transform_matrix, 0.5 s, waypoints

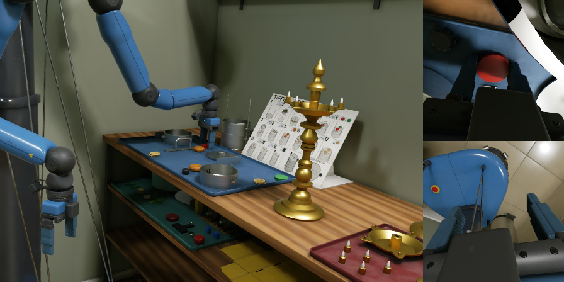R 190 -216 748, 0 0 -100, 0 -100 0, 94. L 381 600 859, 0 0 -100, 77 -64 0, 46. Base. Camera 785 -1124 1308, -21 95 -24, 97 24 8
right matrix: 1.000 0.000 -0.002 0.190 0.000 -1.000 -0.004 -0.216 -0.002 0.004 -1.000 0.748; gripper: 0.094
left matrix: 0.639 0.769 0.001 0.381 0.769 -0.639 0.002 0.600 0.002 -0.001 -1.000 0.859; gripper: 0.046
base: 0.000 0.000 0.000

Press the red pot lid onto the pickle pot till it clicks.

right matrix: 1.000 0.000 -0.003 0.190 0.000 -1.000 -0.004 -0.216 -0.003 0.004 -1.000 0.748
left matrix: 0.642 0.766 0.009 0.408 0.766 -0.642 0.012 0.612 0.015 -0.001 -1.000 0.965; gripper: 0.037
